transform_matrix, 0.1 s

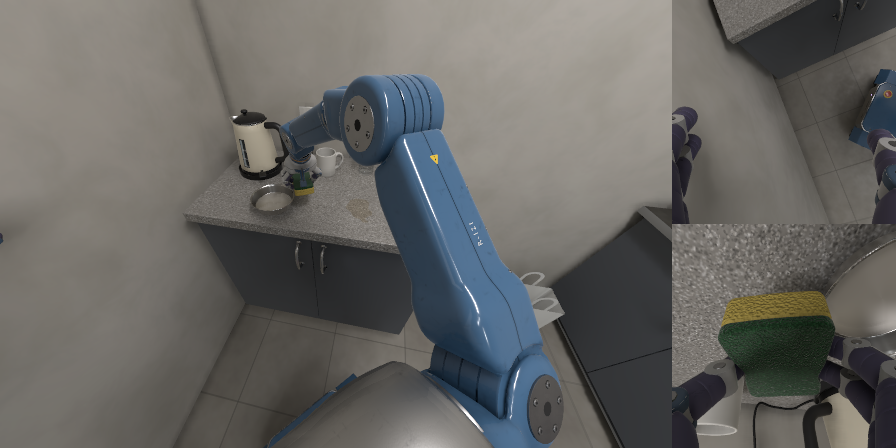R 738 -311 91, 43 -16 -89, 34 94 0, 50, tips 0 -34 145, 12 33 147, -12 33 146. L 567 211 358, 32 -26 -91, -91 -34 -22, 126, tips 0 75 145, 12 -74 147, -12 -74 147. Camera 144 -46 529, 58 -40 -71, -56 -83 1
right matrix: -0.833 0.345 0.434 0.738 0.305 0.939 -0.161 -0.311 -0.463 -0.002 -0.887 0.091; gripper: 0.050; thumb: 0.000 -0.034 0.145; index: 0.012 0.033 0.147; middle: -0.012 0.033 0.146
left matrix: 0.253 -0.912 0.324 0.567 -0.901 -0.344 -0.264 0.211 0.353 -0.225 -0.908 0.358; gripper: 0.126; thumb: 0.000 0.075 0.145; index: 0.012 -0.074 0.147; middle: -0.012 -0.074 0.147

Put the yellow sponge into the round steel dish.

right matrix: -0.833 0.341 0.435 0.748 0.304 0.940 -0.154 -0.263 -0.462 0.004 -0.887 0.095; gripper: 0.035; thumb: 0.000 -0.031 0.145; index: 0.012 0.031 0.146; middle: -0.012 0.030 0.146
left matrix: 0.253 -0.911 0.325 0.566 -0.900 -0.345 -0.265 0.211 0.354 -0.225 -0.908 0.358
